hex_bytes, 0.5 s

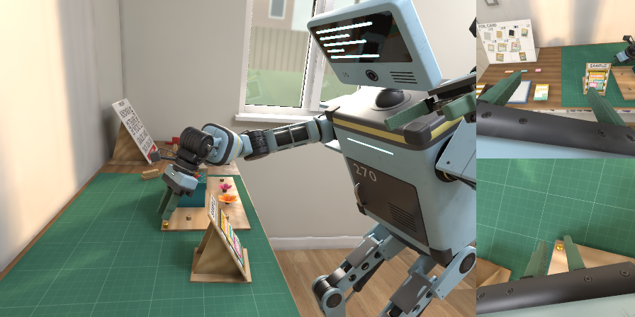R -173 374 692, -36 90 -25, -56 1 83, 28. L 269 44 416, -87 45 -21, -7 30 95, 110. Base. Camera 430, 2 29 96, 100 -7 0

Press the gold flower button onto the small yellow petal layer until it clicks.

77C81C8CC7F97FE80CBE0800800800800800800000800800800
